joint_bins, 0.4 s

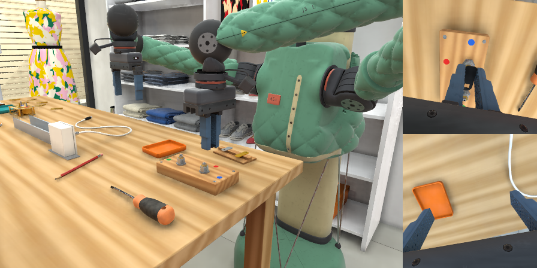R joints 113 46 -95 107 108 -97 61, 724 -195 166, 0 0 -100, 0 -100 0, 110. L joints 130 38 -125 106 117 -75 144, 744 176 103, 0 0 -100, 100 -1 0, 15. Torso joints 452. Camera 1182 604 308, -66 -69 -29, -72 69 0

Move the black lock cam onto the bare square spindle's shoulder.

128 128 128 128 128 128 128 255 128 129 125 129 127 130 144 1 128
